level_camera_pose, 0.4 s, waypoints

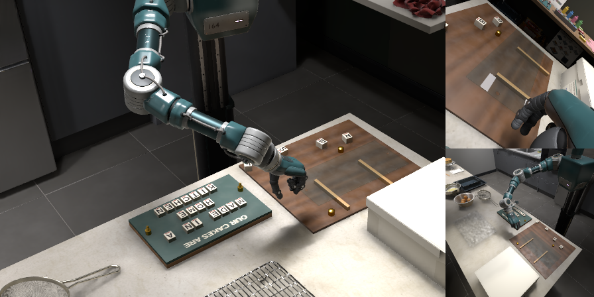R 86 1172 1479, 0 100 -1, 85 0 52, 30, tips 15 25 124, 24 69 125, 6 70 125, -10 40 66, -22 39 59. Base. Camera 1268, -4 57 82, 100 7 0
R522793620500600499585500552030t500500500i500500500m500500500r500500500l500500500 B500500500

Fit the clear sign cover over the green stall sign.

R536793620500600499600500509015t500506499i500497500m500497500r500500499l501500499
